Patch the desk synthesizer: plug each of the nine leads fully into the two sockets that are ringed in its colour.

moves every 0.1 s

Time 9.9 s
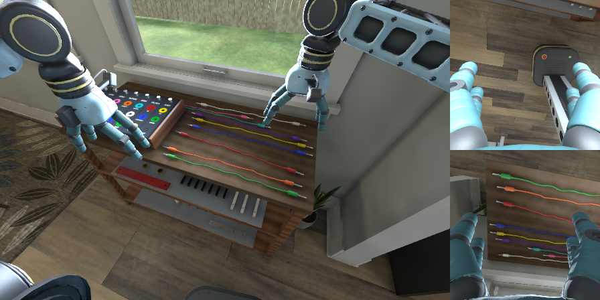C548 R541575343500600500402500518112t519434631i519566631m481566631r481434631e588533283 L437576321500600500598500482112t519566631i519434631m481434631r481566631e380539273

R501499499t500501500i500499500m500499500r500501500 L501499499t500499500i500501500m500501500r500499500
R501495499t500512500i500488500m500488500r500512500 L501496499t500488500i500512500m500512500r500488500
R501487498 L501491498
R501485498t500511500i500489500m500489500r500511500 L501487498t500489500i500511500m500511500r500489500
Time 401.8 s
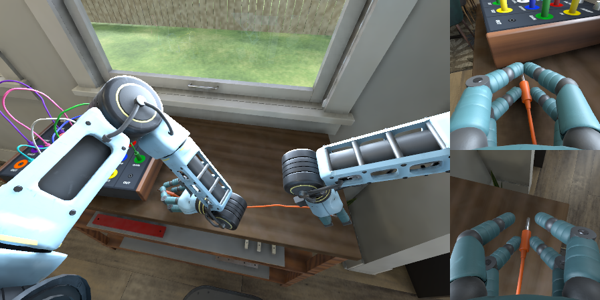C548 R567615302561579504507500400023t519481631i519520631m481513633r481488633e590525278 L456627322417534544547500588000t519505631i519492630m481488631r481514631e457548313

hold
hold
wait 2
Lt500509500i500491501m500503500r500494500
L499500499t500516500i500488501m500506500r500490500
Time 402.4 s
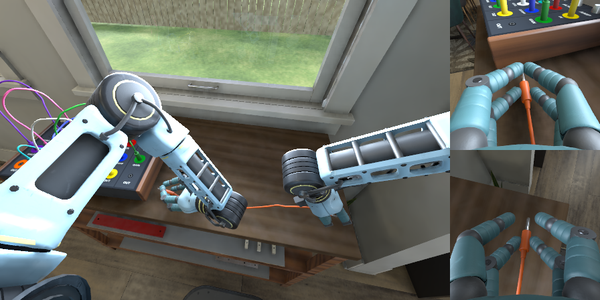C548 R567615302561579504507500400023t519481631i519520631m481513633r481488633e590525278 L456626322417534544547500588000t519506631i519491631m481488631r481514631e457547312

Lt500514500m500508499r500490501
Li500494500m500512497r500489500
Lm500515495r500486497
Lm500518492r500484493
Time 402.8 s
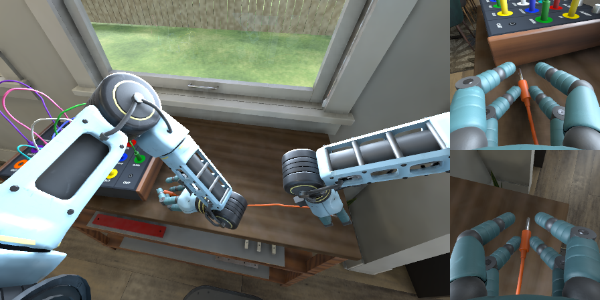C548 R567615302561579504507500400023t519481631i519520631m481513633r481488633e590525278 L456627322417534544547500588023t519519631i519481631m481487633r481512635e457547313

Lr500488494
hold
hold
hold
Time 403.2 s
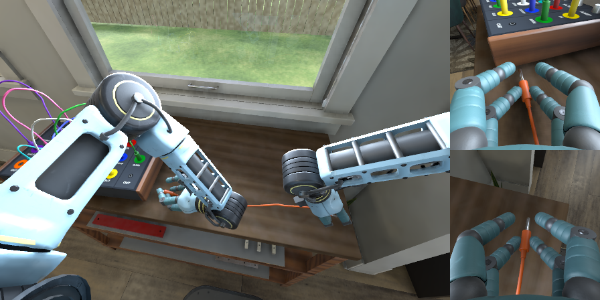C548 R567615302561579504507500400023t519481631i519520631m481513633r481488633e590525278 L456627322417534544547500588023t519520631i519480631m481489632r481513634e457547313

R499498500 L500498499
R498490505501502503500 L500489499
R496480511501504507500 L501478499500499498500
R494470517501506511500 L504464499498497492500
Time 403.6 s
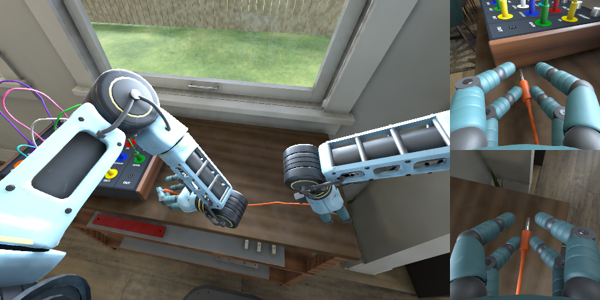C549 R566613303559581504505501400023t519481631i519520631m481513633r481488633e591524276 L456624322417535544547500588023t519520631i519480631m481489632r481514634e456545312

R493464521501507513500 L507454499495495484500
R491456527501508516500 L512448498492492475500
R489449531500508518500 L514446498489490468500
R488444534500507521500 L516445498488489464500
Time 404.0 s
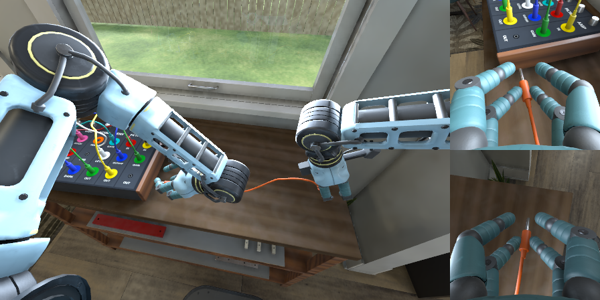C548 R563600311545590500497501400023t519481631i519520631m481513633r481488633e596522271 L459609321425556534539497592023t519520631i519480631m481489632r481514634e441530310

R487442536501504523500 L517444498487488462500
R487441536501500525500 L519443497488487461500
R487441537502495526500 L520441497490487460500
R487443537502490527500e502500498 L523438495494487459500e445493472
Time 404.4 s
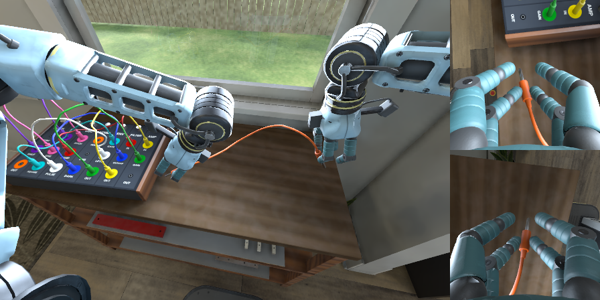C548 R558581323519598499494500400023t519481631i519520631m481513633r481488633e600521268 L466592320453587516525496597023t519520631i519480631m481489632r481514634e419523303

R487444536503485527500 L525435494497487459500e452495472
R486447535504482527500 L529432492501486459500e460496473
R487449534505481527500 L531430490504486460500e467497475
R488454532504481525500 L533431489507485461500e473497476
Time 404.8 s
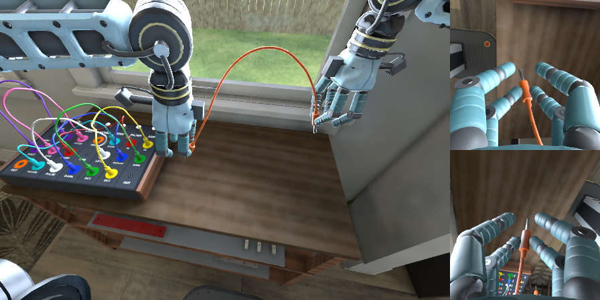C548 R553564335489599502512504401023t519481631i519520631m481513633r481488633e599522269 L476571318494599512507489599023t519520631i519480631m481489632r481514634e405521294

R489459529504483523500 L532434489508486464500e478497479
R490467523503485519500 L527446490508488470500
R492475517503489514500 L520460493506491478500
R495486510502493509500 L512476495503494487500
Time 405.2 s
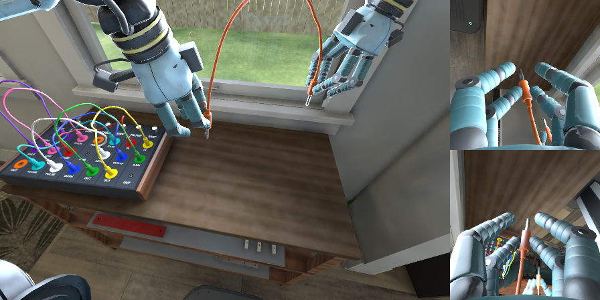C548 R550551344466594501527511404023t519481631i519520631m481513633r481488633e594523274 L486552315526594522488481597023t519520631i519480631m481489632r481514634e399520288

L506488497501497493500
R499498501
hold
hold
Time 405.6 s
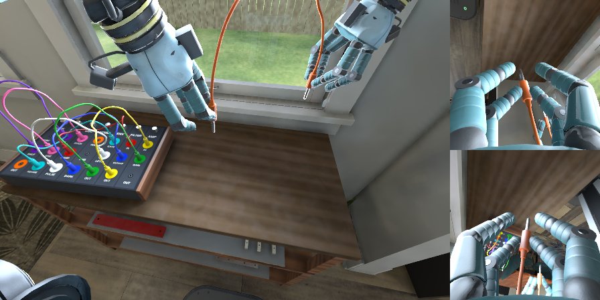C548 R549550345462592501529513405023t519481631i519520631m481513633r481488633e593524275 L488549315531592523484481597023t519520631i519480631m481489632r481514634e398520287

hold
hold
hold
B500504500
B500509500
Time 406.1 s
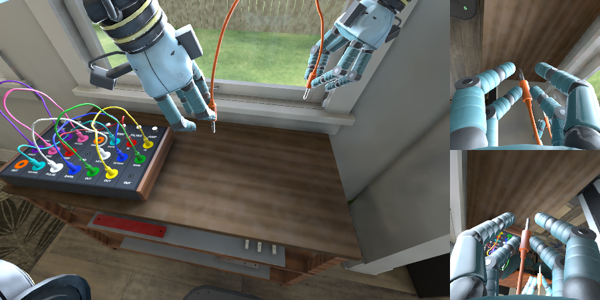C548 R549550345462592501529514405023t519481631i519520631m481513633r481488633e592524275 L487549315531592523484481597023t519520631i519480631m481489632r481514634e398520287

B500516500
B500522500
B499529500
B499534500
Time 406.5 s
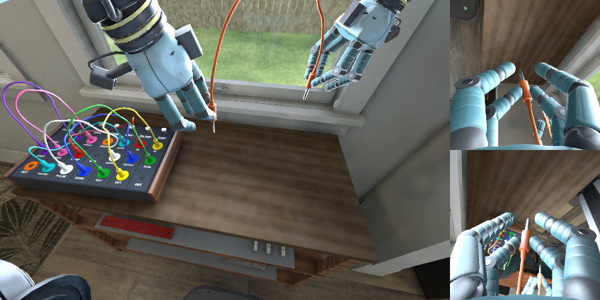C549 R549550345462592501529513405023t519481631i519520631m481513633r481488633e594524275 L487549315531592523484481597023t519520631i519480631m481489632r481514634e399520287

B499540500
R499499499 B500545500
B499550500
B499554501
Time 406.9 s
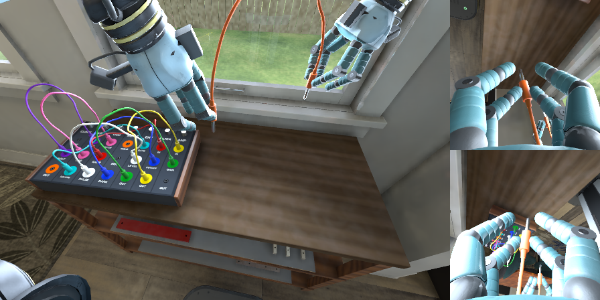C549 R549550345462592501529513405023t519481631i519520631m481513633r481488633e595524275 L488549315531592523484481597023t519520631i519480631m481489632r481514634e401520287

B499558501
B500561500
B499564500
B499567500
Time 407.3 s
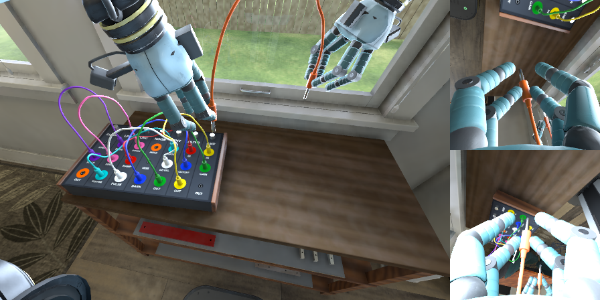C549 R549550345462592501529513405023t519481631i519520631m481513633r481488633e596524275 L488549315531592523484481597023t519520631i519480631m481489632r481514634e402520287

B499569500
B499569500
B499569501
B499569501
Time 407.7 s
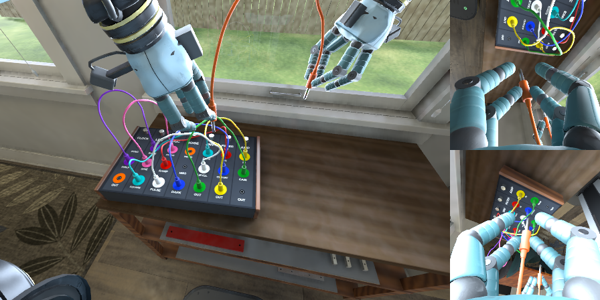C548 R549550345462593501529513405023t519481631i519520631m481513633r481488633e597524275 L488549315531592523484481597023t519520631i519480631m481489632r481514634e402520287

B499569500
B499567500
B499565500
B499562500
